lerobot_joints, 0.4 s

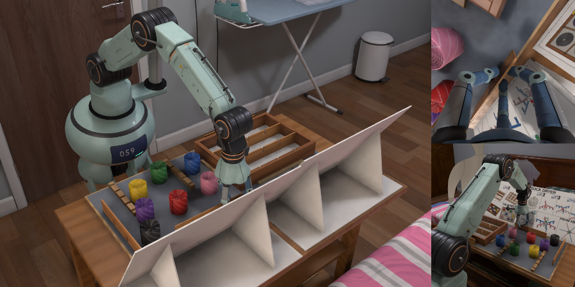R joints -5 40 74 -1 56 6, 581 49 47, 0 -1 -100, 100 -2 0, 18, tips 0 -17 146, 15 9 147, -14 9 146. Torso joints 221. Base. Camera 1299 -524 869, -67 48 -56, 59 80 -1
{"j1.pos": -4.8, "j2.pos": 39.7, "j3.pos": 73.9, "j4.pos": -1.4, "j5.pos": 56.4, "j6.pos": 6.5, "grip.pos": 12, "thumb_x.pos": 0.0, "thumb_y.pos": -16.7, "thumb_z.pos": 146.4, "index_x.pos": 14.5, "index_y.pos": 8.6, "index_z.pos": 146.7, "middle_x.pos": -14.5, "middle_y.pos": 8.5, "middle_z.pos": 146.1, "t1.pos": 221.3, "forward.pos": 0.0, "left.pos": 0.0, "turn_left.pos": 0.0}

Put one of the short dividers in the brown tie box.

{"j1.pos": -4.8, "j2.pos": 39.7, "j3.pos": 73.9, "j4.pos": -1.4, "j5.pos": 56.4, "j6.pos": 6.5, "grip.pos": 0, "thumb_x.pos": 0.0, "thumb_y.pos": -8.8, "thumb_z.pos": 146.4, "index_x.pos": 7.1, "index_y.pos": 3.8, "index_z.pos": 145.9, "middle_x.pos": -8.7, "middle_y.pos": 5.4, "middle_z.pos": 146.2, "t1.pos": 221.3, "forward.pos": 0.0, "left.pos": 0.0, "turn_left.pos": 0.0}
